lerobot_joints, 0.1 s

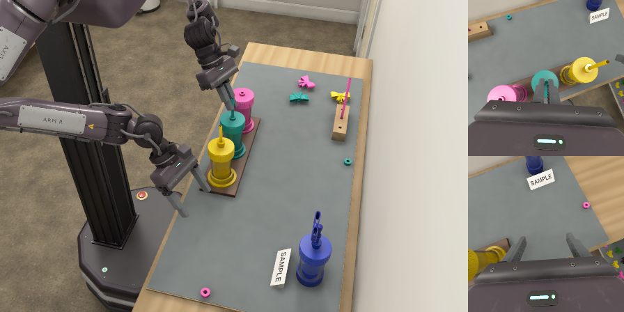R joints -38 40 -17 119 18 -48 45, 346 -296 924, 54 -17 -82, -30 -95 0, 83. L joints 12 34 -63 120 -14 -71 60, 363 -1 995, 46 -22 -86, -42 -91 0, 6. Torso joints 929. Base. Camera 614 -995 1823, -17 69 -71, 97 24 1
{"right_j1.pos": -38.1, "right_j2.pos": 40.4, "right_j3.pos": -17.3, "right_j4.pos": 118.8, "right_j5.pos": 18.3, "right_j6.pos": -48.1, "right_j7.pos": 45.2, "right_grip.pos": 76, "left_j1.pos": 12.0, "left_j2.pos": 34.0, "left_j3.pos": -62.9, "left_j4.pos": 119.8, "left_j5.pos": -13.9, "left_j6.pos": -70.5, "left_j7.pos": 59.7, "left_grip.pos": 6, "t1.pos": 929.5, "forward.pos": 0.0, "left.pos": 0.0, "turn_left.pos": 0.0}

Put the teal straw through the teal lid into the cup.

{"right_j1.pos": -34.0, "right_j2.pos": 39.9, "right_j3.pos": -14.6, "right_j4.pos": 122.0, "right_j5.pos": 6.8, "right_j6.pos": -51.7, "right_j7.pos": 46.9, "right_grip.pos": 76, "left_j1.pos": 12.0, "left_j2.pos": 33.9, "left_j3.pos": -62.9, "left_j4.pos": 119.6, "left_j5.pos": -14.0, "left_j6.pos": -70.5, "left_j7.pos": 59.6, "left_grip.pos": 22, "t1.pos": 929.4, "forward.pos": 0.0, "left.pos": -0.1, "turn_left.pos": 0.0}
